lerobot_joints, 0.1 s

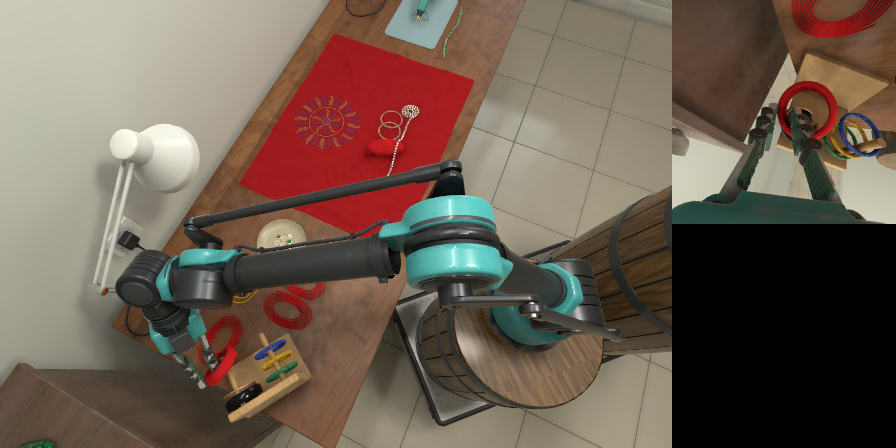R joints 19 42 114 36 101 -122, 931 -137 154, 1 61 -79, -96 -21 -18, 20. Camera 660 -45 967, -9 -36 -93, -94 33 -3
{"j1.pos": 19.3, "j2.pos": 42.3, "j3.pos": 114.2, "j4.pos": 36.3, "j5.pos": 100.9, "j6.pos": -121.6, "grip.pos": 18}

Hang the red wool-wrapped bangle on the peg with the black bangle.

{"j1.pos": 20.3, "j2.pos": 41.4, "j3.pos": 110.7, "j4.pos": 36.1, "j5.pos": 101.5, "j6.pos": -122.4, "grip.pos": 18}
